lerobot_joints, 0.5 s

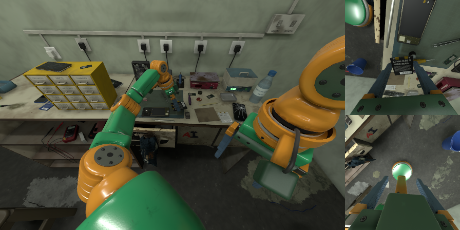R joints 126 5 -86 89 -54 97 -93, 278 20 219, 0 0 -100, 0 -100 0, 80. L joints 59 56 -29 63 69 -94 -35, 449 373 73, 30 -16 -94, 48 88 0, 61. Torso joints 764. Camera 109 59 492, 48 48 -73, 71 -70 0
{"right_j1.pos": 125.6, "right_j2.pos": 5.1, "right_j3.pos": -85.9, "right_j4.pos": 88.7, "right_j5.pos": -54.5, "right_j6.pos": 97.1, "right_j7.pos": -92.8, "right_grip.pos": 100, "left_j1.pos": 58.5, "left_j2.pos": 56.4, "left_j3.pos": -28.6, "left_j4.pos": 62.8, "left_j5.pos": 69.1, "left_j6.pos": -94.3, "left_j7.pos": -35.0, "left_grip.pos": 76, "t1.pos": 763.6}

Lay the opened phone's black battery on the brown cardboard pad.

{"right_j1.pos": 125.6, "right_j2.pos": 5.0, "right_j3.pos": -85.9, "right_j4.pos": 88.7, "right_j5.pos": -54.4, "right_j6.pos": 97.1, "right_j7.pos": -92.7, "right_grip.pos": 100, "left_j1.pos": 66.4, "left_j2.pos": 37.5, "left_j3.pos": -35.1, "left_j4.pos": 56.4, "left_j5.pos": 55.8, "left_j6.pos": -88.9, "left_j7.pos": -13.5, "left_grip.pos": 66, "t1.pos": 763.7}
